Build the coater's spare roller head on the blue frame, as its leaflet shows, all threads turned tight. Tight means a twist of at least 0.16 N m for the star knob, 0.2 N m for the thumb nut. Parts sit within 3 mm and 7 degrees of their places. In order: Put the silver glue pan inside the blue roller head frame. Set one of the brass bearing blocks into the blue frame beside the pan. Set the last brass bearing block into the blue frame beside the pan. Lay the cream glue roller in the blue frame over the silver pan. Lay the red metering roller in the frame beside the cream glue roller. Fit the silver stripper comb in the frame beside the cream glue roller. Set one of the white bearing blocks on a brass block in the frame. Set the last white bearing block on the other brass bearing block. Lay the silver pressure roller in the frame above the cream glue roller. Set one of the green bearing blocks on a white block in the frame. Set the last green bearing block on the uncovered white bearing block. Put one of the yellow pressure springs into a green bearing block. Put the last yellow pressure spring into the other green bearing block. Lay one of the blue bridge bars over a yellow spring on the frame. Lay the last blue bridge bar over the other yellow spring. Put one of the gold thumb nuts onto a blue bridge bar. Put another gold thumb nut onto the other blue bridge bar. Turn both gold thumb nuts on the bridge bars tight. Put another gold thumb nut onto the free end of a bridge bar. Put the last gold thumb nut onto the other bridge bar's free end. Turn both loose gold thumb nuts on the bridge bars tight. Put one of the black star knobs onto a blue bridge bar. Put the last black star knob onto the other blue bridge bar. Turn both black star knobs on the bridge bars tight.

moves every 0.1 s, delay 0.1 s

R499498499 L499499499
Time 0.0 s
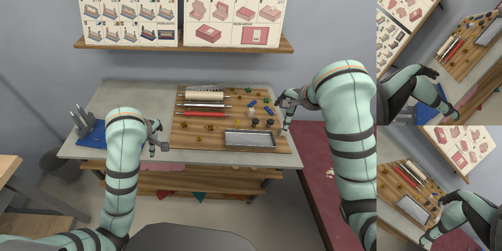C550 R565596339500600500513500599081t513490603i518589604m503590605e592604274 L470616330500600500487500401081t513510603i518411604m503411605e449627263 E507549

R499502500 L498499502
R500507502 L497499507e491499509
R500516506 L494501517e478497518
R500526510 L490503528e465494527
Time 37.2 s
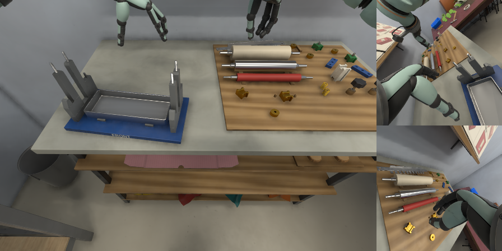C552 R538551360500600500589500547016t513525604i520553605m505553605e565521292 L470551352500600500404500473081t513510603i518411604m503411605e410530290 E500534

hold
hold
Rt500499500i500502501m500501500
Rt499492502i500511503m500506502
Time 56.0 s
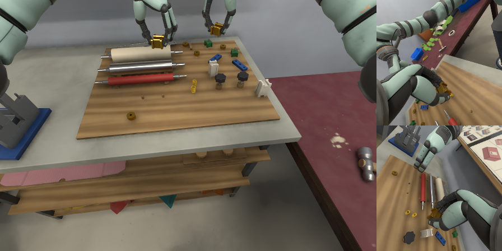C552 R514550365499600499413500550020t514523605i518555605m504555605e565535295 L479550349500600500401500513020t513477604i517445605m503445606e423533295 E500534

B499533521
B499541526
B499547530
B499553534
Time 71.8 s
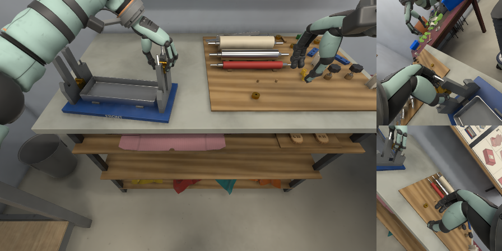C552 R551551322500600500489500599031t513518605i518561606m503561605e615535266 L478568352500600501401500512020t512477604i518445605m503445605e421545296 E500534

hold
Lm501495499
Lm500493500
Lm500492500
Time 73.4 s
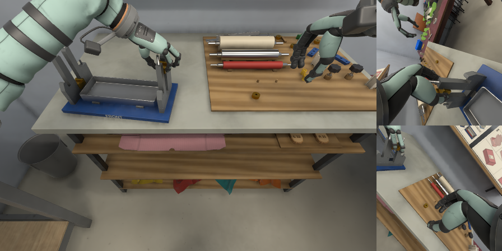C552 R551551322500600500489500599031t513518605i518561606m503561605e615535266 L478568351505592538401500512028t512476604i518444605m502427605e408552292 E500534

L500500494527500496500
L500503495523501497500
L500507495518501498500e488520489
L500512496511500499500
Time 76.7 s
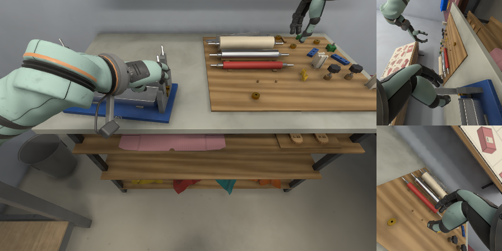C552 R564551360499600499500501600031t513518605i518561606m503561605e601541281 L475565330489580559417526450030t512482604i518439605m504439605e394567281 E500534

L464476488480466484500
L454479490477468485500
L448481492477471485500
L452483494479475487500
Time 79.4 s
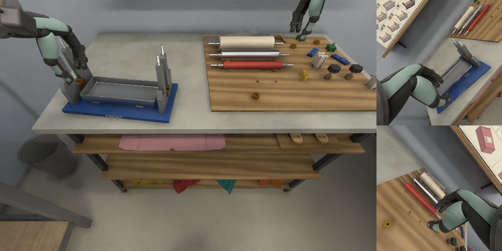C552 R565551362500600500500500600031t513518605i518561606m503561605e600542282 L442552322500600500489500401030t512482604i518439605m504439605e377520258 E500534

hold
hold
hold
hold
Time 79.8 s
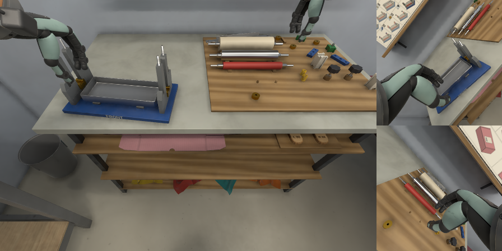C551 R565551362500600500500500600031t513518605i518561606m503561605e600542283 L442552323500600500489500401030t512482604i518439605m504439605e377519258 E500534

Re501491499
Re505481493
Re504478493
R500497498500500500500e502478493
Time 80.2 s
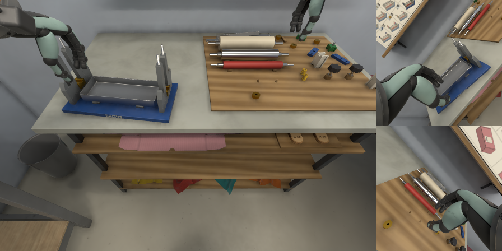C552 R565551362500600500500500600031t513518605i518561606m503561605e601537281 L442551322500600500489500401030t512482604i518439605m504439605e377519258 E500534

Re500478494
R500498499e498476495
Re497478494 Le501500502
Re496482496
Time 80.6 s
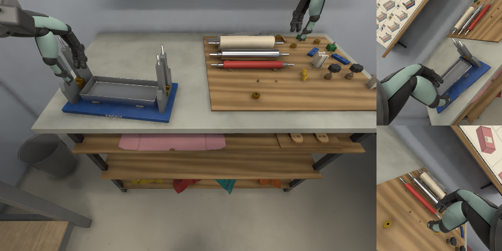C552 R565551362500600500500500600031t513518605i518561606m503561605e602526277 L442551322500600500489500401030t512482604i518439605m504439605e377519258 E500534

hold
hold
hold
hold
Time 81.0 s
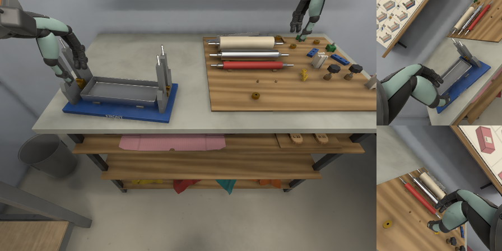C552 R565551362500600500500500600031t513518605i518561606m503561605e602522275 L442552322500600500489500401030t512482604i518439605m504439605e377519258 E500534

hold
B502500500
B510502500
B521504500
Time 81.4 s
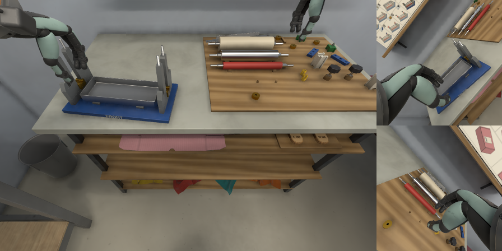C551 R565551362500600500500500600031t513518605i518561606m503561605e602522275 L442551323500600500489500401030t512482604i518439605m504439605e377519258 E500534

B533505501
B543507501
B550508501
B552509501
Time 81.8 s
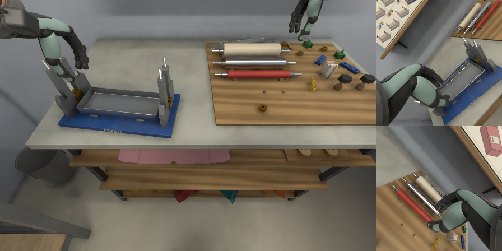C551 R565551363500600500500500600031t513518605i518561606m503561605e602522274 L442552323500600499489499401030t512482604i518439605m504439605e378519256 E500534

B552509501
B548508501
B542507501
B532505501
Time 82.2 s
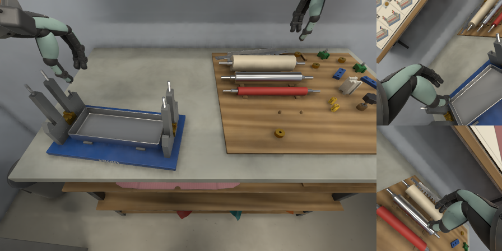C552 R565551362500600500500500600031t513518605i518561606m503561605e603522272 L442552322500600499489499401030t512482604i518439605m504439605e378519255 E500534

L501497497 B521503500
hold
hold
hold
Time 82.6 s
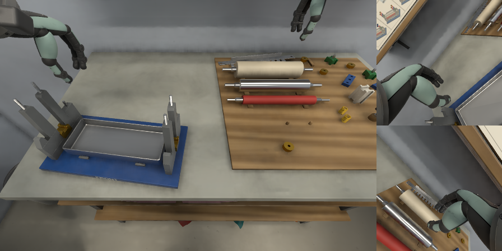C552 R565551361500600500500500600031t513518605i518561606m503561605e603521273 L442552321500600499489499401030t512482604i518439605m504439605e377518256 E500534

hold
hold
hold
hold
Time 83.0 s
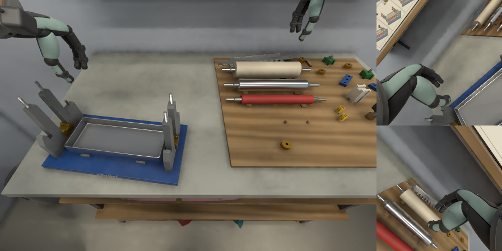C552 R565551362500600500500500600031t513518605i518561606m503561605e602522275 L442552323500600499489499401030t512482604i518439605m504439605e378519258 E500534

hold
hold
hold
R500504504t500498499i500502499m500502500
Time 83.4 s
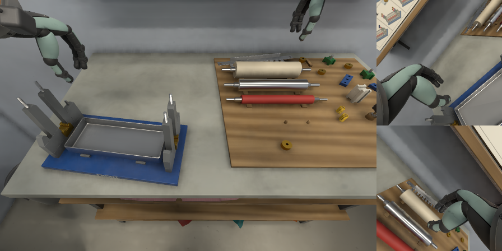C551 R565551362500600500500500600031t513518605i518561606m503561605e602522275 L442551322500600500489500401030t512482604i518439605m504439605e377519258 E500534

R500510509t500492499i500508499m500508500
R501518517t500487500i500513500m500513500
R501526525t500483500i500517500m500517500
R500535532t500486500
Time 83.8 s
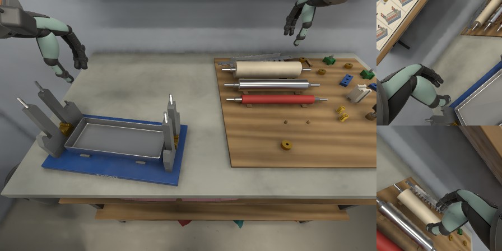C552 R565557368500600500500500600049t512509604i518570605m503570605e600524278 L442552323500600500489500401030t512482604i518439605m504439605e378519258 E500534

R501540535
R501541529
R500538520
R500526510
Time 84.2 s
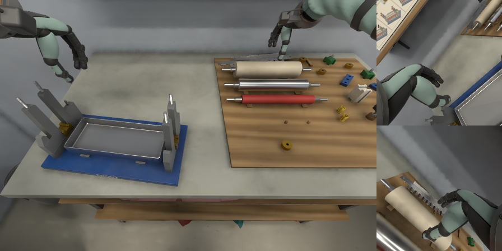C552 R565575382500600499500501600069t512498604i518580605m503580605e590534287 L442552322500600500489500401030t512482604i518439605m504439605e378519257 E500534

R501515503
hold
R500501498
hold
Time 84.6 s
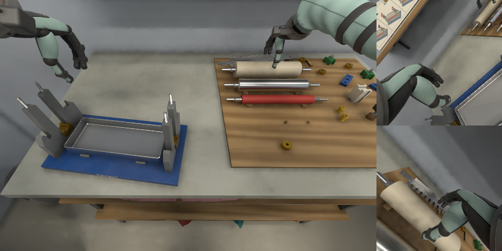C552 R565582384500600500500500600070t512498604i518580605m503580605e588539290 L442551322500600500489500401030t512482604i518439605m504439605e377519258 E500534

hold
R501502498
R501508498
R500515498
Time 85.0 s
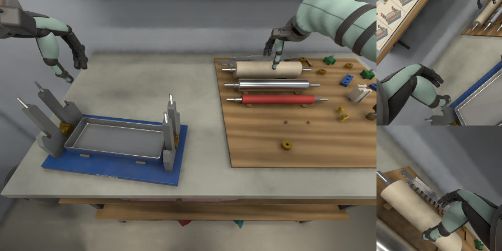C552 R565583384500600500500500600070t512498604i518580605m503580605e588540289 L442552322500600500489500401030t512482604i518439605m504439605e378519258 E500534

R500519498
R500518499
R500513499e496505502
R500507498e496502502
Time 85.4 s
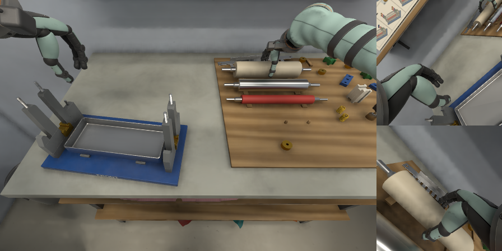C552 R565591384500600500500500600070t512498604i518580605m503580605e589543290 L442551322500600500489500401030t512482604i518439605m504439605e377519258 E500534

hold
hold
hold
Rt500505500i499496500m500497500
Rt500507500i499494500m500495500
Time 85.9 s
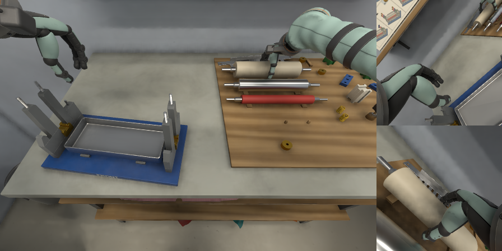C552 R565593384500600500500500600070t512498604i518580605m503580605e589543290 L442551322500600500489500401030t512482604i518439605m504439605e377519258 E500534

Ri500494500m500495500
Rt500507500i500494500m500495500
Rt500506500i500494500m500495500
Rt500506500i500494500m500495500
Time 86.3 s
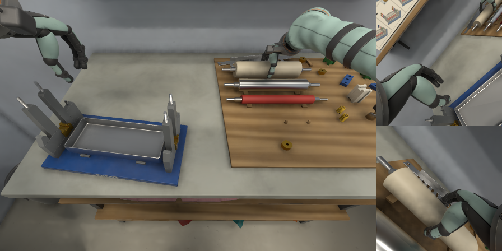C552 R565593384500600500500500600057t513504604i518573605m503575605e589543290 L442551322500600500489500401030t512482604i518439605m504439605e377519258 E500534

Rt500500501i500495500m500495500
Ri500500501m500495500
Rt500508500i500496500m500498500
Rt502526496i500486498m500495499
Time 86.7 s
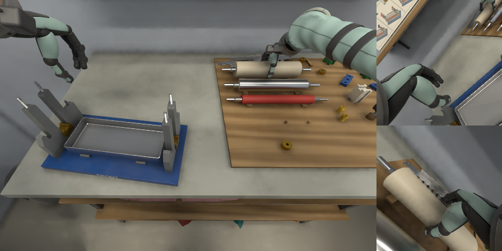C552 R565593384500600500500500600053t512505605i518570605m503570605e589543290 L442551322500600500489500401030t512482604i518439605m504439605e378519258 E500534

Rt503540490i499476495m500490498
Rt504542487i499473494m500487497
Rt504541487i499472493m500485497
Ri500471493
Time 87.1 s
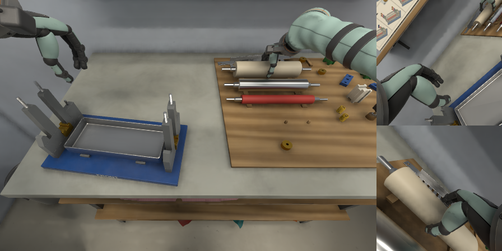C552 R565593384500600500500500600048t513509605i517570605m503570605e589543290 L442551322500600500489500401030t512482604i518439605m504439605e377519258 E500534

hold
R500495498
R499491498
R496485495501501500500
R492479490
R485475483
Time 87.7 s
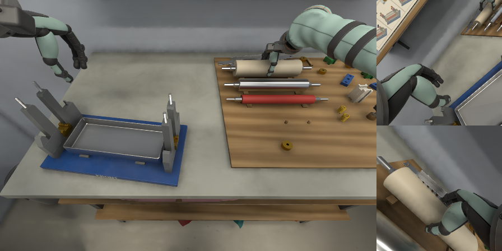C552 R565591383500600500501500600048t513509605i519569605m503570605e589542288 L442551322500600499489499401030t512482604i518439605m504439605e377519257 E500534

R478471476
R473469472
R471469470
R469469468
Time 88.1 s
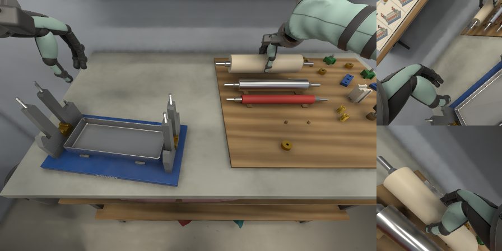C552 R556581374500600501501499600048t513509605i519569605m503570605e594535285 L442551322500600500489500401030t512482604i518439605m504439605e377519257 E500534

R467468466499502500500
R465466463499506500500
R463464462499509500500
R463464463499513500500e480469499
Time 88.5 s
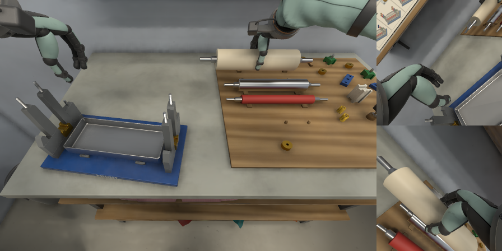C552 R542569360500600501505499600048t513509605i519569605m503570605e594525282 L442551322500600499489499401030t512482604i518439605m504439605e377519257 E500534

R465466465500516500500e475467499
R467468467500518500500e470469500
R469470468499518500500e467469498
R472471471499517500500e466469495
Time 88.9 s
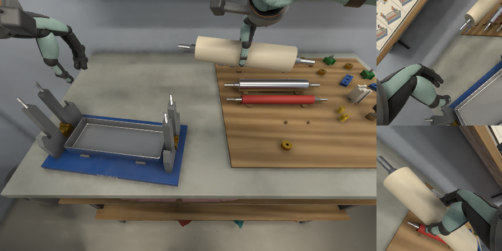C552 R527556345500600501528499596048t513509605i519569605m503570605e585512282 L442552322500600499489499401030t512482604i518439605m504439605e378519257 E500534

R476473474500515500500e468473494
R483479481500511500500e475481495
R490486488500506500500
R496492494500503500500
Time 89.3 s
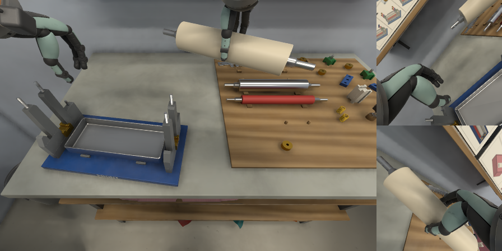C552 R517547335500600500548499588048t513509605i519569605m503570605e573500279 L442552322500600500489500401030t512482604i518439605m504439605e378519258 E500534

hold
hold
hold
R500495497 B500500501
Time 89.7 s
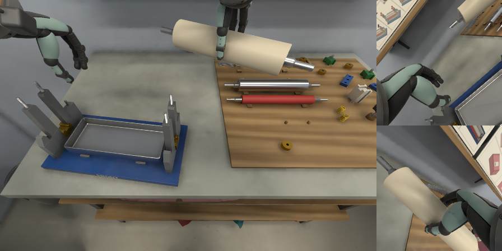C552 R516546334501600500551500586048t513509605i519569605m503570605e570498278 L442552322500600499489499401030t512482604i518439605m504439605e378519257 E500534

B498502509
B493504523
B488507539
B484509552
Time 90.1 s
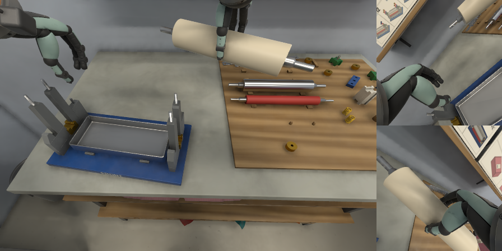C552 R515546334500600500551500586048t513509605i519569605m503570605e569498277 L442552322500600499489499401030t512482604i518439605m504439605e377519256 E500534

B482511561
B480512567
B480512567
B482511562
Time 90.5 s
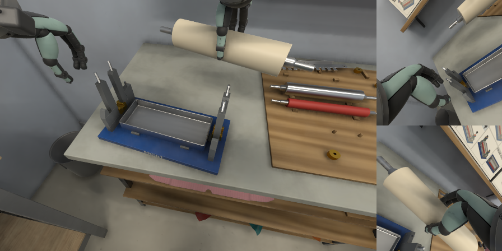C552 R515546334501600500550499586048t513509605i519569605m503570605e571498278 L442552322500600500489500401030t512482604i518439605m504439605e378519257 E500534

B485509553
B488507541
R504497500 B492504526
hold
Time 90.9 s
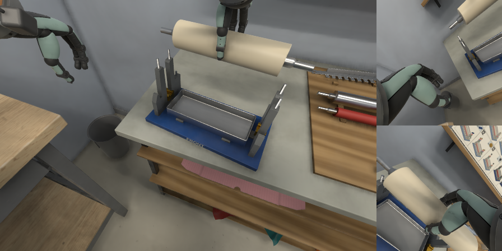C551 R516546334501600500551499586048t513509605i519569605m503570605e571498279 L442552323501600500489500401030t512482604i518439605m504439605e379519258 E500534

hold
hold
hold
hold
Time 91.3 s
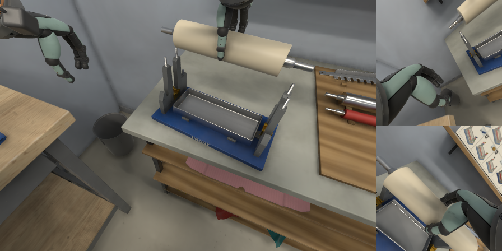C552 R516546334500600500551500586048t513509605i519569605m503570605e570498278 L442552323500600499489499401030t512482604i518439605m504439605e377519258 E500534

hold
Rt504541486i498471492m501485496
hold
hold
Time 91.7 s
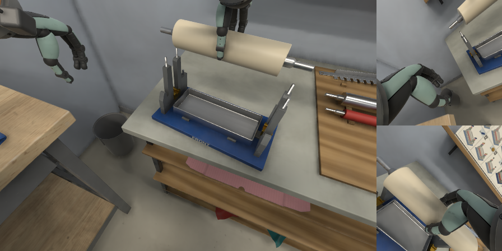C552 R515546334501600500551499586048t513509605i519569605m504570605e571498278 L442552322500600500489500401030t512482604i518439605m504439605e378519258 E500534

hold
R501502497
R501510497
R501522497
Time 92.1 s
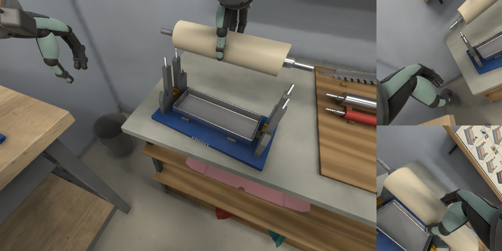C552 R516547334501600500551499586048t513509605i518569605m504570605e571499278 L442552322500600500489500401030t512482604i518439605m504439605e378519257 E500534

R501534497
R501544497
R501548497
R501544497
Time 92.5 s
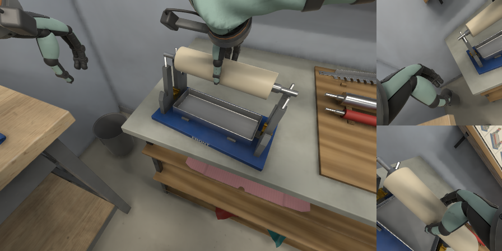C552 R516563333501600500550499586048t513509605i518569605m504570605e571504282 L442552322500600499489500401030t512482604i518439605m504439605e378519258 E500534

R501538498500501501500
R500526498
R500514498
R501504498
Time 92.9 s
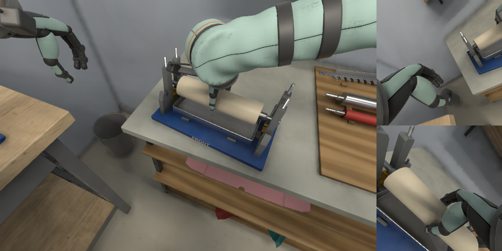C552 R516582333500600500551500586048t513509605i518569605m504570605e570512287 L442552322500600499489500401030t512482604i518439605m504439605e378519257 E500534

hold
hold
hold
hold
R502496498500499501500
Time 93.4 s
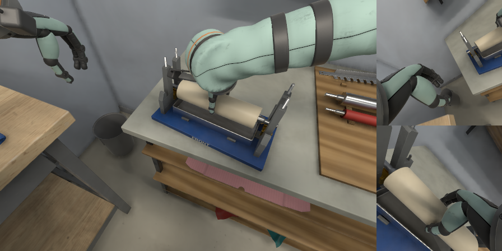C552 R516584333500600500551500586048t513509605i518569605m504570605e570514288 L442552322500600500489500401030t512482604i518439605m504439605e378519257 E500534

R502497496501498501500
R502501496
R501504498
R501504499
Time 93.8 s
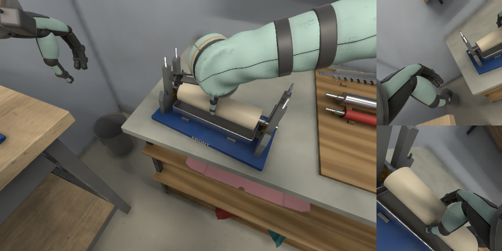C552 R516585332499600501550500587048t513509605i518569605m504570605e571514288 L442552322500600500489500401030t512482604i518439605m504439605e378519257 E500534

R501503499
hold
hold
hold
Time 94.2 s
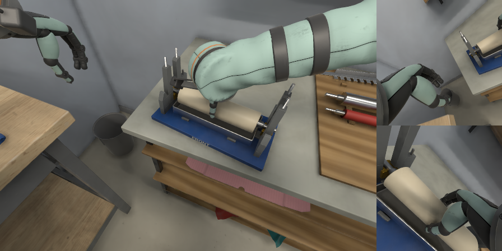C552 R516588332499600501550500587048t513509605i518569605m504570605e571516289 L442552322500600499489500401030t512482604i518439605m504439605e378519257 E500534

hold
R500498499t503532492i499478496m500489498
Rt501511499i499492499m500496499
Rt500499500i500501500m500501500
Rt500499500i500501500
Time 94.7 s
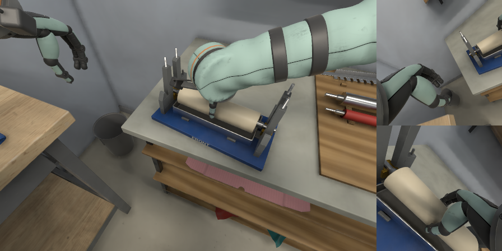C552 R516588333499600501550500587049t513508605i518569605m504570605e571516289 L442552322500600500489500401030t512482604i518439605m504439605e378519257 E500534

Rt500499500i500502500m500502500
Rt500499500i500502500m500502500
Rt500495499i500505500m500506500
Rt500490499i500511500m500510500
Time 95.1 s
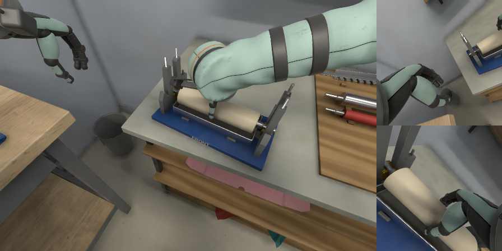C552 R516588333499600501550500587054t513505605i518572605m504572605e571516289 L442552323500600500489500401030t512482604i518439605m504439605e378519258 E500534

Rt500493500i500508500m500508500
Rt500497500i500503500m500503500
Rt500501501i500498500m500498500
R501496498t500502500
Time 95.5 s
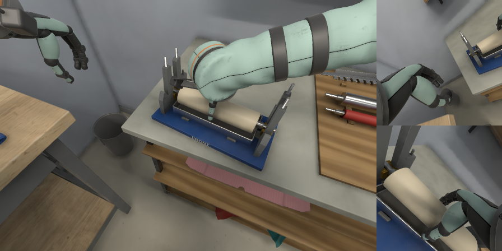C552 R516588333499600501550500587070t513498604i518580606m504581605e571516289 L442552323500600500489500401030t512482604i518439605m504439605e378519258 E500534

R501492498
R501485499 L501497499
R500479499 L501496499
R500472499 L504495503501500500500
